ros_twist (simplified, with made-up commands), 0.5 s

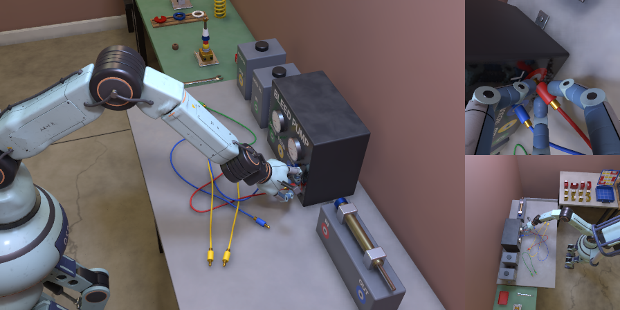R 690 -8 913, 63 28 -72, -74 -4 -67, 15, tips 0 -17 147, 13 9 147, -13 5 146. Base. Camera 363 -894 1931, 13 70 -70, 99 -17 1

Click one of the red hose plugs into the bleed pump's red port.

twist: {linear: {x: 0.002, y: -0.005, z: 0.000}, angular: {x: 0.47, y: 0.07, z: 0.00}}
gripper: {position: 0.000}
thumb: {thumb_x: 0.000, thumb_y: 0.000, thumb_z: 0.000}
index: {index_x: 0.000, index_y: 0.000, index_z: 0.000}
middle: {middle_x: 0.000, middle_y: 0.000, middle_z: 0.000}
cmd_vel: {linear: {x: 0.000, y: 0.000}, angular: {z: 0.000}}
